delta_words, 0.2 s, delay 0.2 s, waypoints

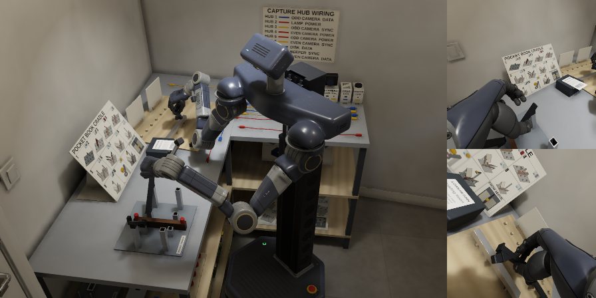R -299 1125 1861, -14 97 21, -99 -14 -2, 6, tips 15 34 125, 24 54 126, 6 56 125, -10 43 56, -22 42 51. L -298 997 1228, 5 84 54, 91 19 -37, 38, tips 15 -20 125, 24 -73 125, 6 -74 125, -10 -40 66, -21 -39 60. Base. Camera 1260, -3 60 80, 100 5 0

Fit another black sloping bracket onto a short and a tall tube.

R left 73 up 37 near 59 tipnear 2 ccw 13 tipleft 5 close 6t502516495i498491496m499494497r500500500l501499501 L right 55 up 22 near 59 tipnear 1 cw 14 tipleft 11 open 1t500500500i500500500r500500500l499500500 B500500500
